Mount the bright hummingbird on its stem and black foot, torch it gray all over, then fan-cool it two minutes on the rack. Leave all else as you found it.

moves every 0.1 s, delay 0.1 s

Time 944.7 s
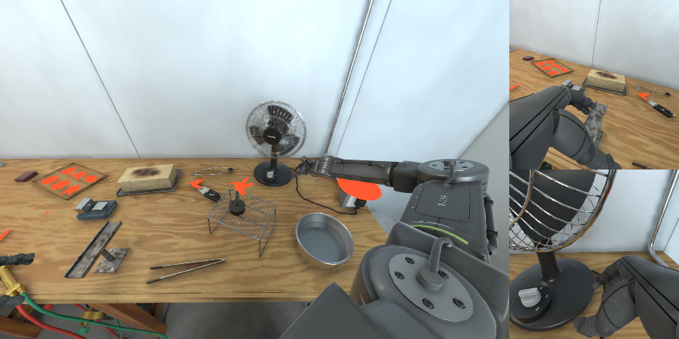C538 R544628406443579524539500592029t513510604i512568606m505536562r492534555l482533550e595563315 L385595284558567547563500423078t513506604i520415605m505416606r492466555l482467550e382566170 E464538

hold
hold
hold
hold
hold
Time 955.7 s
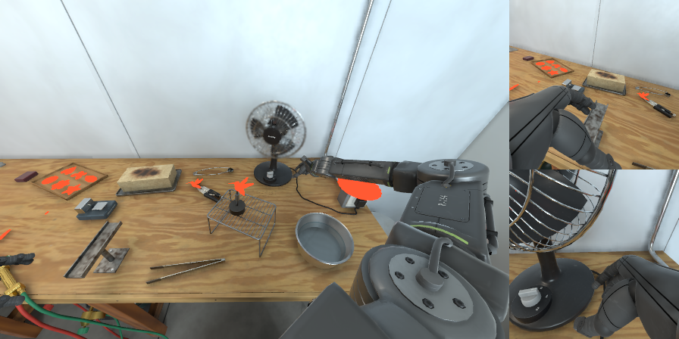C538 R544628406443579524539500592029t513510604i512568606m505536562r492534555l482533550e595563315 L385595284558567547563500423078t513506604i520415605m505416606r492466555l482467550e382566170 E464538

hold
hold
hold
hold
hold
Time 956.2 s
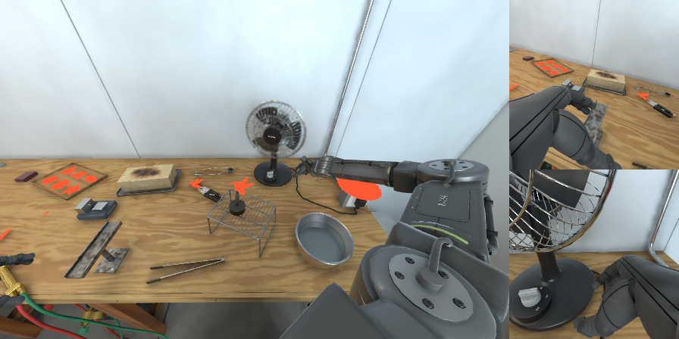C538 R544628406443579524539500592029t513510604i512568606m505536562r492534555l482533550e595563315 L385595284558567547563500423078t513506604i520415605m505416606r492466555l482467550e382566170 E464538

hold
hold
hold
hold
hold
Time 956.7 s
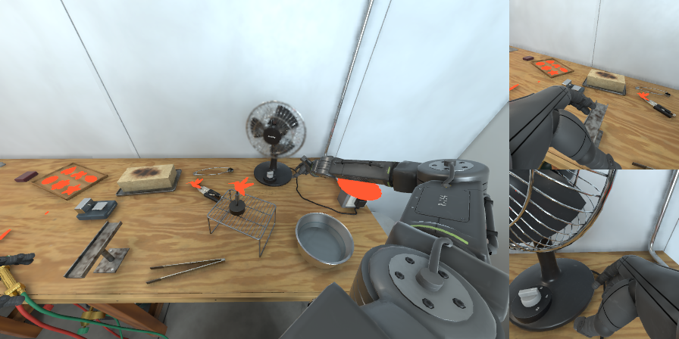C538 R544628406443579524539500592029t513510604i512568606m505536562r492534555l482533550e595563315 L385595284558567547563500423078t513506604i520415605m505416606r492466555l482467550e382566170 E464538

hold
hold
hold
hold
hold
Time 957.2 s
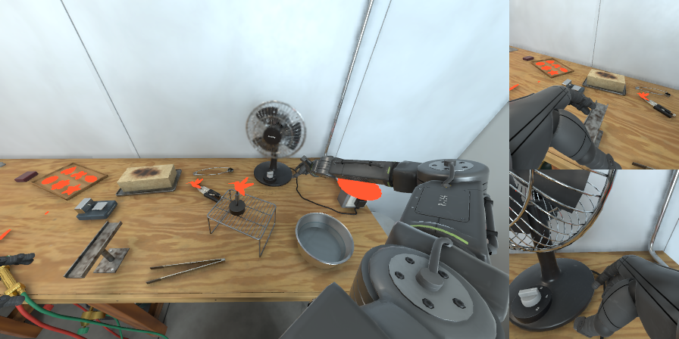C538 R544628406443579524539500592029t513510604i512568606m505536562r492534555l482533550e595563315 L385595284558567547563500423078t513506604i520415605m505416606r492466555l482467550e382566170 E464538

hold
hold
hold
hold
hold
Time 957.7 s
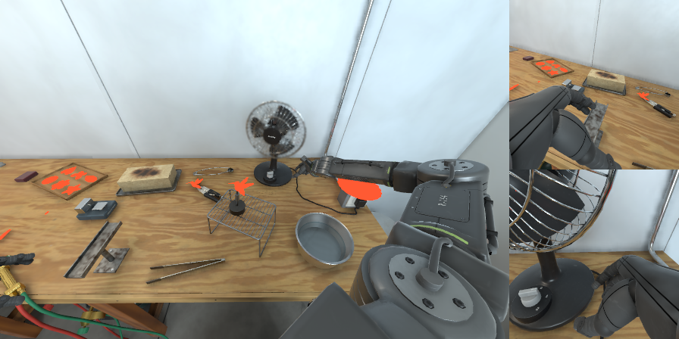C538 R544628406443579524539500592029t513510604i512568606m505536562r492534555l482533550e595563315 L385595284558567547563500423078t513506604i520415605m505416606r492466555l482467550e382566170 E464538

hold
hold
hold
hold
hold
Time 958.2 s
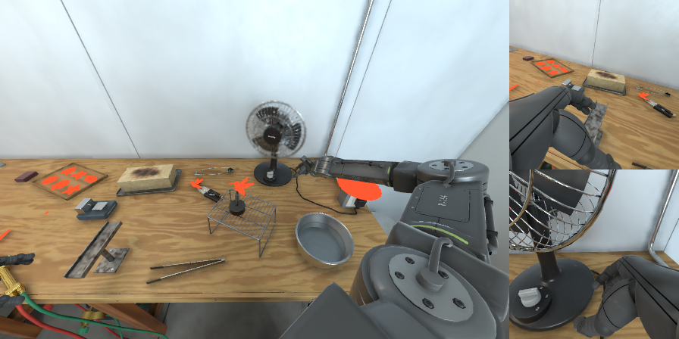C538 R544628406443579524539500592029t513510604i512568606m505536562r492534555l482533550e595563315 L385595284558567547563500423078t513506604i520415605m505416606r492466555l482467550e382566170 E464538

hold
hold
hold
hold
hold
